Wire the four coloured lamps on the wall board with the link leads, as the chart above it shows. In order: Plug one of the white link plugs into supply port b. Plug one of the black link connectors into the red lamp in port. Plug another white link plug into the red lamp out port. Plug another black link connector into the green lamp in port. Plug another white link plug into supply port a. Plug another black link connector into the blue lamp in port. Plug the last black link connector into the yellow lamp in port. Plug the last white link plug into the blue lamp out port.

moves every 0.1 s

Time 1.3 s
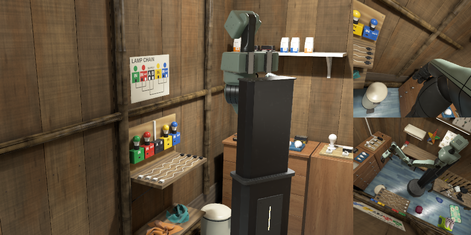C513 R625619812500600500460500592116t519487648i527625649m505626650r484626645e610612725

hold
Rm500498500
Ri497500500m500477498r500488501
Ri495500500m501448482r500451492
Ri493500499m502435455r502430465
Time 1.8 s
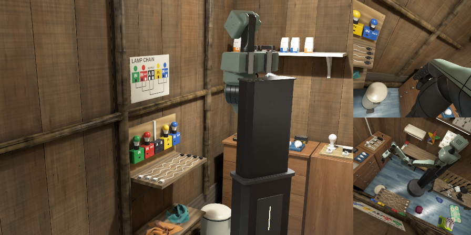C513 R625619812500600500460500592099t519487648i524624649m506586640r483592643e610612725

Rm502453450r503440438
Rm502480464r504472445
hold
Rm500498492r500500491
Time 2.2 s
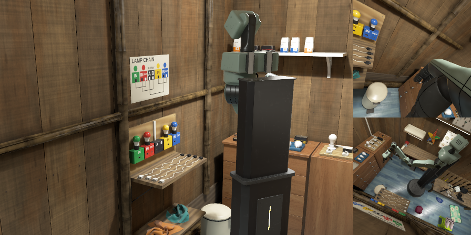C513 R625619812500600500460500592081t520487647i520621650m508553595r487549582e610612725

Rm500499494r500500497
Rm500500496 B500500498
B500500491
B500500482
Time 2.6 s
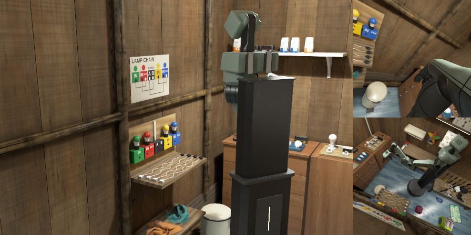C513 R628619811500600500461500592081t520487647i520621650m508552590r487549580e611612725

B500500473
R502500499 B500500465
B500500458
B500500452
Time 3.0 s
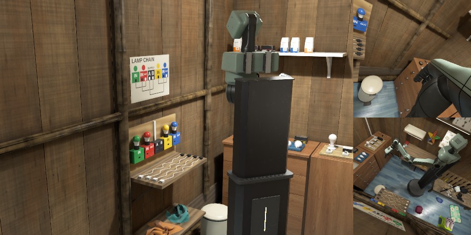C513 R646619806500600500470500596081t520487647i520621650m508553590r487549580e621612721

B500500446
R501499500 B500500441
B500500438
R501500499 B500500436
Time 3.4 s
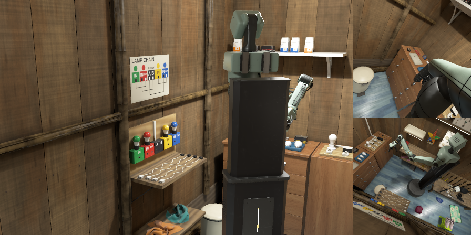C513 R680619788500600500490500599081t520487647i520621650m508553590r487549580e637612712

B500500435
B500500435
B500500436
B500500438
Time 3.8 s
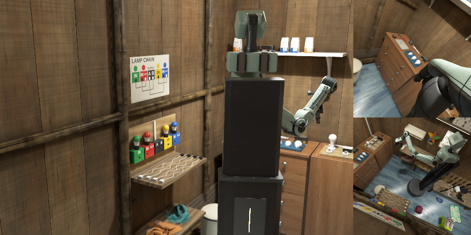C513 R710619765500600500510500600081t520487647i520621650m508553590r487549580e652612698

B500500442
B500500448
B500500454
B500500460
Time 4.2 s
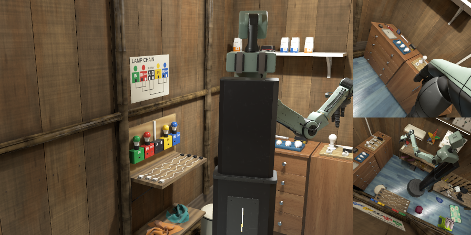C513 R729619743500600500525500597081t520487647i520621650m508553590r487549580e662612685

R498500501 B500500467
B500500475
B500500484
R499499502 B500500493
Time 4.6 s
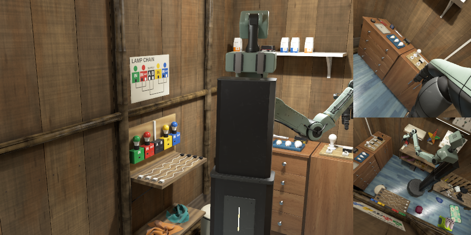C513 R736619733500600500532500595081t520487647i520621650m508553590r487549580e666612679

B504500499
B513500500
B524500500
B534500501
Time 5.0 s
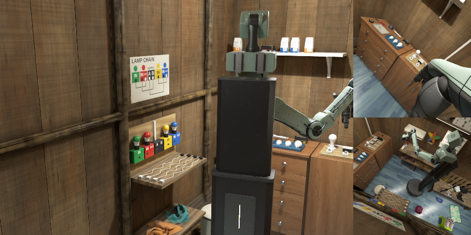C513 R738618739500600500532500595081t520487647i520621650m508553590r487549580e668612684

B543500501
B550500500
B554500500
B557500500
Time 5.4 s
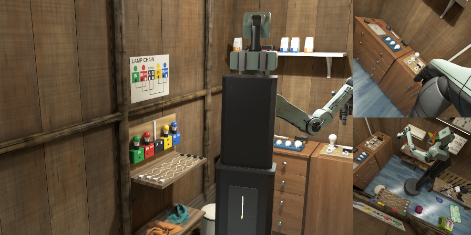C513 R745619761500600500532500595081t520487647i520621650m508553590r487549580e675612704

B558500500
B556500500
B553500500
B547500500
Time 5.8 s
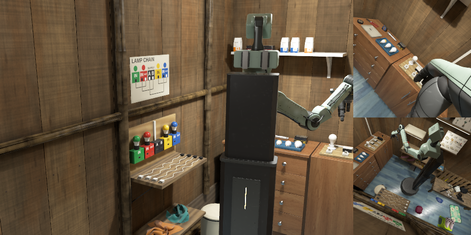C513 R753619785500600500532500595081t520487647i520621650m508553590r487549580e682612727

B539500500
B530500500
B520500500
B509500500
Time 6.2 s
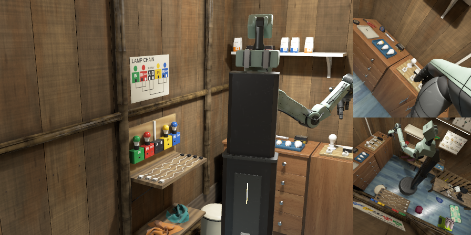C513 R757619796500600499532501595081t520487647i520621650m508553590r487549580e687612740

hold
hold
R492501504501499500500t500503501i500498500
R484505512501497500500t500506501i500495500
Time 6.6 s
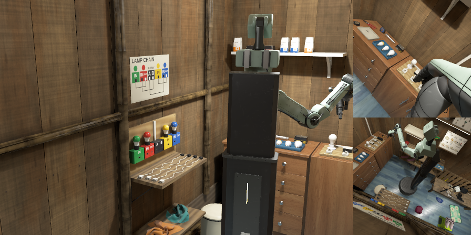C513 R755619795500600501531499595080t520487648i520619650m508553590r487549580e686613741

R476508518501496501500t500509501i500493500
R470509521502495501500t500510500i500495498
R463511525503494501500t500510500i500497498
R457512528504493502500t500510500i500496499
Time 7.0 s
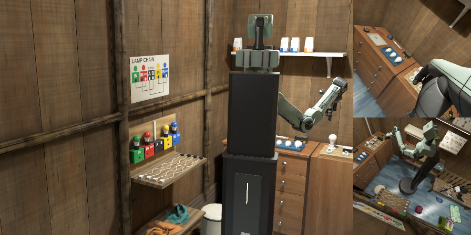C513 R740624806499600504523496597061t520501649i520610650m508553590r487549580e680620744

R456513530504493502500t500511500i500493500
R456514531503493502500t500511500i500490500
R456514531503493502500t500511500i500489500
R456513529504492502500t500511500i500489500
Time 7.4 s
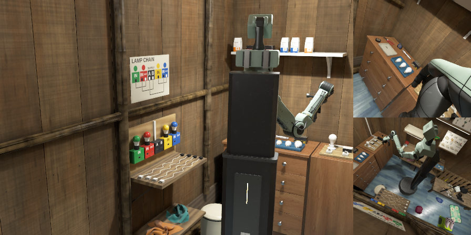C513 R720630820496600509512492599042t520514649i520598650m508553590r487549580e669629749

R454513527504492502500t500510500i500489500
R452513524503493502500t500509500i500489500
R451513520503493502500t500509500i500489500
R449513516502493503500t500509500i500490500
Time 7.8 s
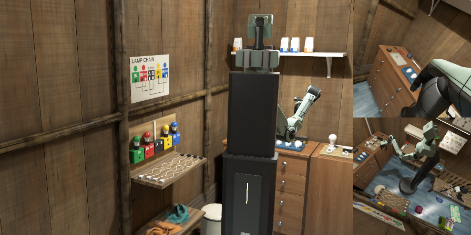C513 R701635829493599512503488599026t520524649i520586650m508553590r487549580e658637751

R448513510501493503500t500508500i500495500
R447512506501493503500t500503500i500497500
R447512503501493504500t500499500i500499500
R447512500500493504500t500504499i501493499m500500499r500500499
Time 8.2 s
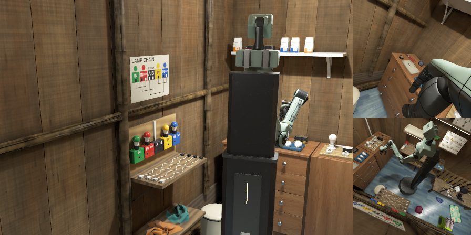C513 R675641832487598513492486599018t520530649i520580650m508553590r487549580e646644750

R447512497499494504500t500501500i500499500r499500500
R447511495499494504500t500503499i500497499
R447511493499494504500t500500501i500503500r500500501
R447511491499494504500i500502500m500500501
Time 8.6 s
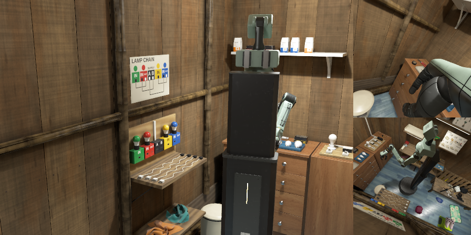C513 R651646829481598510484487598014t520533649i521578649m508553589r486549580e634651745

R447511489499494504500
R447510488498494505500
R448510487498494505500t500500499
R449510486498494504500
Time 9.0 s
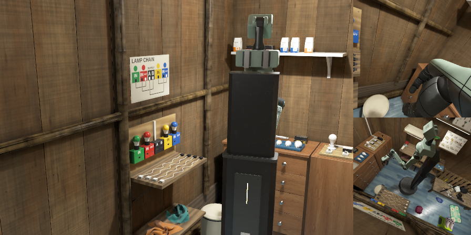C513 R630650824476597506477488597015t520533649i521579650m508553590r487549580e622656738

R449510485498494504500
R449509484498495504500
R449509483497495504500
R449510482497494504500
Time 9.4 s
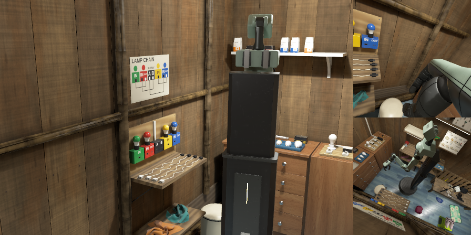C513 R605654815471596500469491594015t520532648i521579650m508553590r487549580e613659729

R449510482498495505500
R450509481498495505500
R450509480497495504500
R450509480497495504500
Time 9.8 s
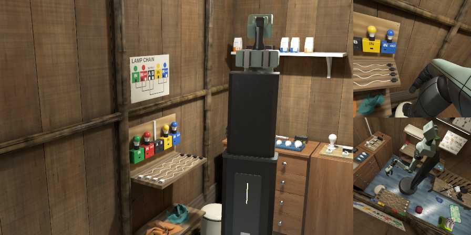C513 R582658806466594494462493592015t520532648i521579650m508553590r487549580e607661718

R450509480497495504500
R450509479497495505500
R451508479497496505500
R451508479498496505500
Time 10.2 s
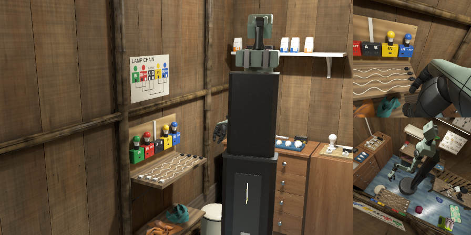C513 R560662796462591487456495590015t520532648i521579650m508553590r487549580e605661709

R451509479498495504500
R450509478497495504500
R450509479497495505500
R450509479497495505500
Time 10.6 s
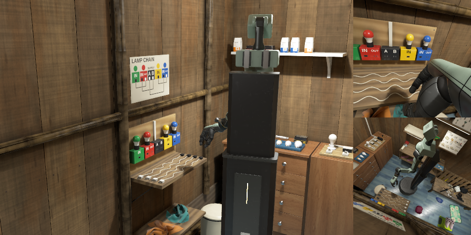C513 R538666786458589480449496586015t520532648i521579650m508553590r487549580e607661704

R450509479497496505500
R450509479498496504500
R450509479498495504500
R450508479497495505500
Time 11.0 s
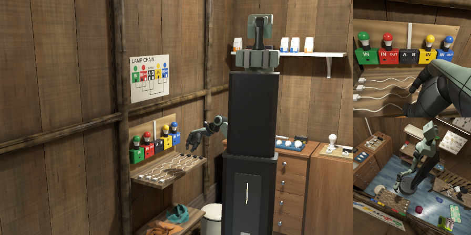C513 R519669777456586474444496583015t520532648i521579650m508553590r487549580e608661706

R450508480497496505500
R450509480497496505500
R449509479497496504500
R449508479497496504500
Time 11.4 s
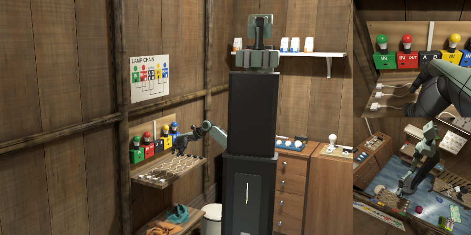C513 R494673766453582466438497578015t520532648i521579650m508553590r487549580e604661711

R449509480497495505500
R450509480497495505500
R455507482498496504500
R462506485498497503500
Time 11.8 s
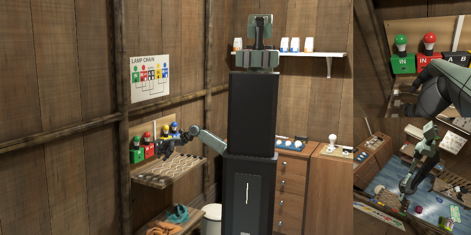C513 R473677756452578459433497574015t520532648i521579650m508553590r487549580e595661716

R470505489498498503500
R478503492
R488501496500499501500
R496501499500500501500
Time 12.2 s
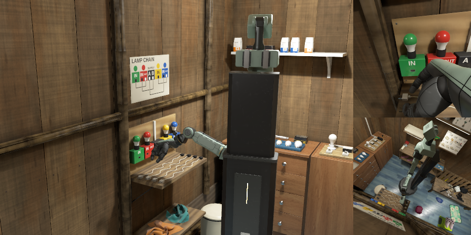C513 R466678753451576457431497572015t520532648i521579650m508553590r487549580e590660718

R500500501
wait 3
R500500501
hold
R500500501
hold
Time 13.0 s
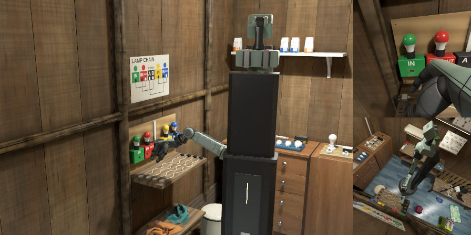C513 R466678754451576457432496573015t520532648i521579650m508553590r487549580e590660718

hold
R496506504501498500500
R492512507501496500500
R488518511501495500500
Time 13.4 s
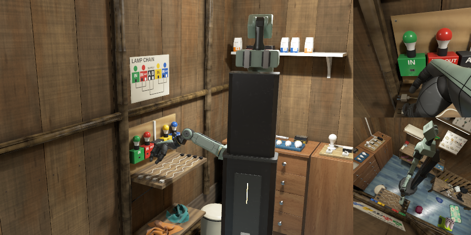C513 R463682756452576456429496570015t520532648i521579650m508553590r487549580e588660720

R486523514502495500500
R485525515503494500500
R485524514503494500500
R488519511502496500500
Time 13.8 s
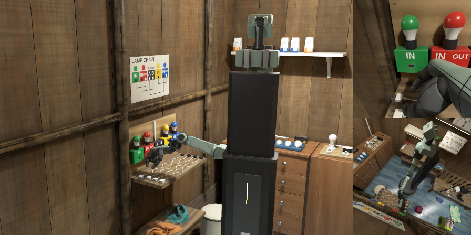C513 R457692762457578454423494563015t520532648i521579650m508553590r487549580e581657725

R492514508501497500500
R496507505
R499502502501500500500
hold
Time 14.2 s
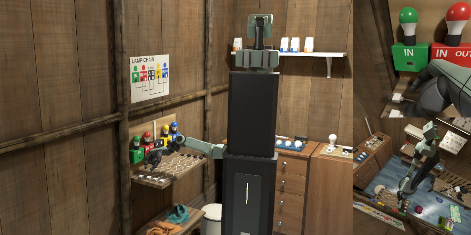C513 R455695763458578454421493561015t520532648i521579650m508553590r487549580e578656728

hold
hold
hold
R494503496
R487506491
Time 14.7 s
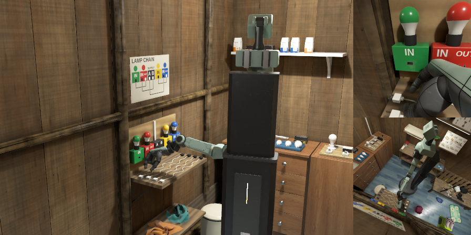C513 R455695763457578455421493561015t520532648i521579650m508553590r487549580e577656727

R481510486
R478513485
R483516488
R489515493
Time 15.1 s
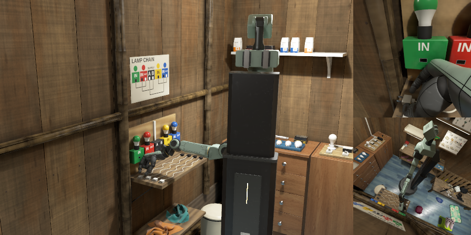C513 R446701757458578454421493561015t520532648i521579650m508553590r487549580e572654728

R495512497
R498507499
R500503499
hold
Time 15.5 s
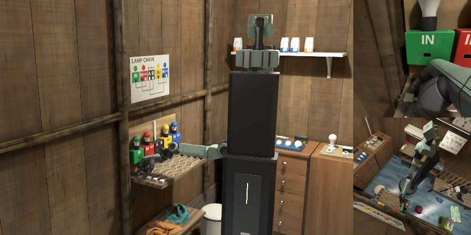C513 R444705756458578454421493561014t520533648i521580650m508553590r487549580e570654728

Rt499500501
R500501500
hold
Rt499503500i500497500
R499500500t499505500
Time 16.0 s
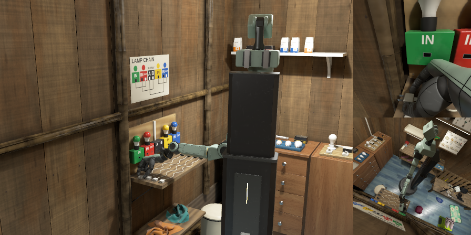C513 R444705756458578454421493561013t520534649i521578650m508553590r487549580e571654728

Rt499506500i500496501
Rt499505500i500496501
Rt499503499i500497499m500500499r500500499
Rt500509497i501492497m500500497r500500497
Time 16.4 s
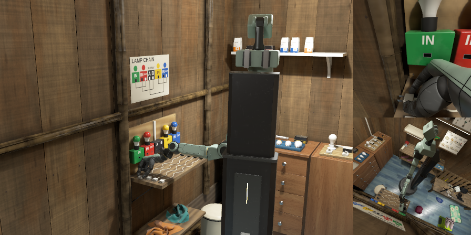C513 R444705756458578454421493561009t520537649i521577651m508553590r487549580e570654728

Rt501513495i502488495m500499496r500500496
Rt500508498i501493498m500500496
R501499500t500506499i501495499m500500496r500500497
R507494501m500500496r500500497
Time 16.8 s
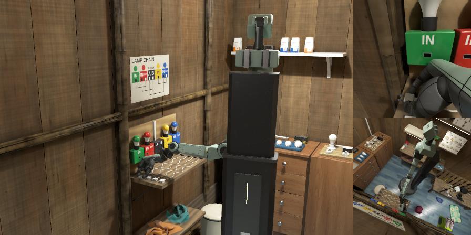C513 R444705756458578454421493561008t520537649i521576650m508553585r487549576e571654728

R512487502500501500500m500500496r500500497
R516478503500503500500t500506498m500500496r500500497
R517470503500506500500i500494498m500500496r500501497
R517463503500511500500t501508498i501492498m500500496r500501497
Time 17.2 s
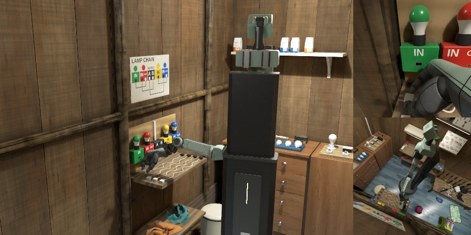C513 R452693758454578458426493567008t520538649i521576650m508553579r487549571e577656725

R515457503500515500500t501510497i501491497r500501497
R513454503500517500500t501511497i502490497m500501498r500501497
R513453503500518500500t501513496i502488496m500501498
R513453503500518500500t501514496i502487496r500502499
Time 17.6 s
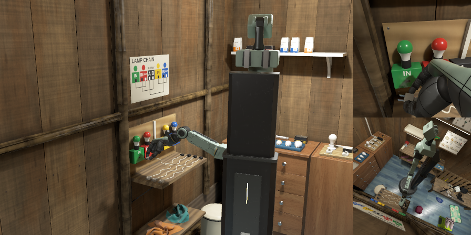C513 R457673760444578472446492584008t520538648i521576649m508554576r487550568e584659720

R513454504500518500500
R513457506499517500500r500501499
R513460508500517499500
R514467513500518499500
